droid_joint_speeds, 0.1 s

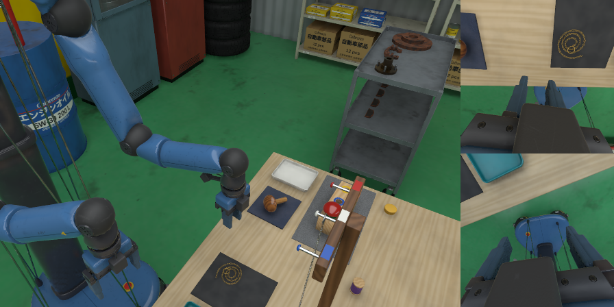R joints -28 14 100 0 -114 28, 461 -17 182, 0 0 -100, 0 -100 0, 94. L joints 14 18 87 0 -105 -14, 528 327 137, -1 0 -100, 0 -100 0, 32. Torso joints 787. Base. Camera 956 -189 958, -49 58 -65, 75 66 1

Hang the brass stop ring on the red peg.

[0.00, 0.00, 0.00, 0.00, 0.00, 0.00, 0.00, -0.37, 0.19, -0.62, 0.00, 0.44, 0.37, 0.69, 0.000, 0.000, 0.000, 0.00]
